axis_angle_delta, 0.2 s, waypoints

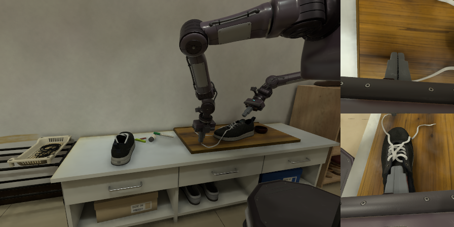R 497 5 556, -15 75 -64, 98 19 0, 0. L 431 325 445, 25 0 -97, -1 -100 0, 1. Base. Camera -331 704 808, 94 -25 -25, -25 -97 2

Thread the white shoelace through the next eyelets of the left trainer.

right position: 0.0 0.0 0.0; gripper: 0.0
left position: 2.5 0.0 -0.9; rotation: -0.38 -0.52 0.76 0.3; gripper: 0.0
base: 0.0 0.0 0.0
